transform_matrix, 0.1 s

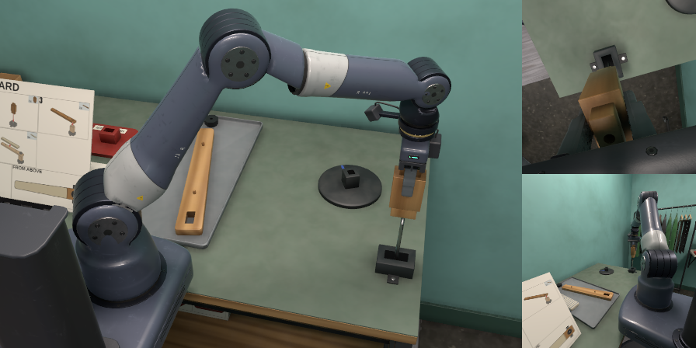R 310 -504 244, 1 -1 -100, 100 1 1, 36. Base. Camera -606 -467 1008, 74 21 -64, 25 -97 -2
matrix: -0.007 1.000 0.008 0.310 1.000 0.007 -0.011 -0.504 -0.011 0.008 -1.000 0.244; gripper: 0.036
base: 0.000 0.000 0.000

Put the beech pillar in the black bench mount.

matrix: 0.001 1.000 0.008 0.310 1.000 -0.001 -0.012 -0.503 -0.012 0.008 -1.000 0.232; gripper: 0.000
